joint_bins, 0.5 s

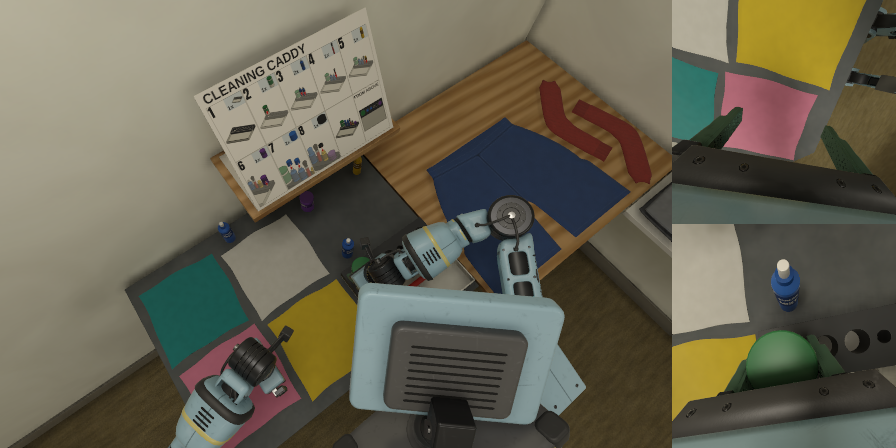R joints -37 143 61 121 69 -66 90, 519 -155 83, 42 -1 -91, 1 -100 1, 63. L joints 124 48 -74 120 99 -104 -16, 435 201 184, 0 0 -100, -100 0 0, 110. Torso joints 316. Base. Camera 286 114 1210, 32 -24 -92, -60 -80 0

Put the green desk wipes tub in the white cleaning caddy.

122 127 133 127 125 124 127 136 128 128 128 128 128 128 128 255 128 128 128 128
